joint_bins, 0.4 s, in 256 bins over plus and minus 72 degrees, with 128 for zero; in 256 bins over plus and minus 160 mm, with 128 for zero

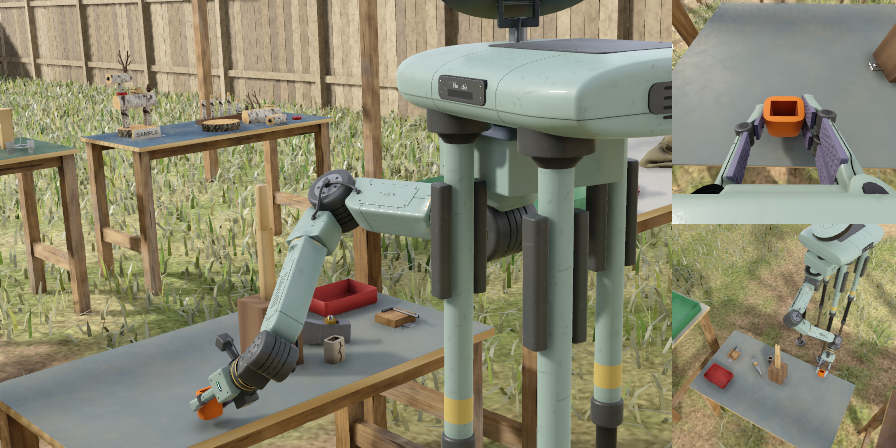R joints -17 92 -126 118 -152 93 133, 546 419 50, 78 27 -57, 32 -95 0, 43. Torso joints 616. Base. Camera -1097 818 784, 90 -37 -24, -39 -92 -4

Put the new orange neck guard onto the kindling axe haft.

146 146 140 147 137 125 120 83 128 128 128 128
